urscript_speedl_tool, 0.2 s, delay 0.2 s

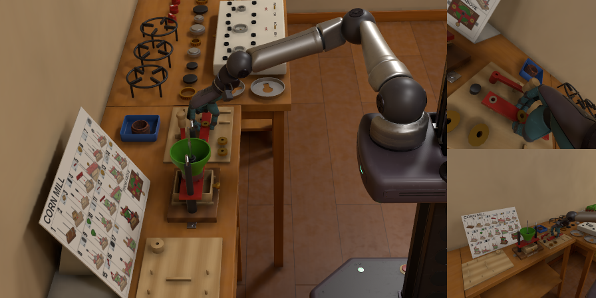R -120 1248 1658, 0 100 0, -100 0 10, 23, tips 15 26 124, 24 63 125, 6 64 125, -9 40 60, -20 37 57. Base. Camera 1279, -3 63 78, 100 5 0

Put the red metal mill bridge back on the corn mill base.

speedl(in_tool([0.002, -0.001, -0.222, 0.00, 0.00, 0.00]), a=5)
rq_move(233)
set_thumb([0.000, 0.000, 0.000])
set_index([0.000, 0.000, 0.000])
set_middle([0.000, 0.000, 0.000])
set_ring([0.000, 0.000, 0.000])
set_little([0.000, 0.000, 0.000])
set_base([0.000, 0.000, 0.00])
